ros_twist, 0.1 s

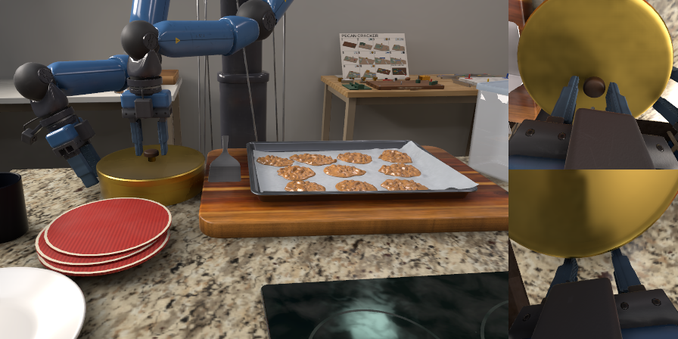R 453 -359 29, 2 41 -91, 100 -3 1, 50. L 456 -230 89, 0 1 -100, -3 -100 -1, 42. Base. Camera 1324 -79 369, -93 8 -36, 8 100 0

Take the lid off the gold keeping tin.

right_twist: {linear: {x: 0.000, y: 0.000, z: 0.000}, angular: {x: 0.00, y: 0.00, z: 0.00}}
right_gripper: {position: 0.050}
left_twist: {linear: {x: -0.002, y: -0.002, z: -0.039}, angular: {x: 0.00, y: 0.00, z: 0.00}}
left_gripper: {position: 0.042}
cmd_vel: {linear: {x: 0.000, y: 0.000}, angular: {z: 0.00}}
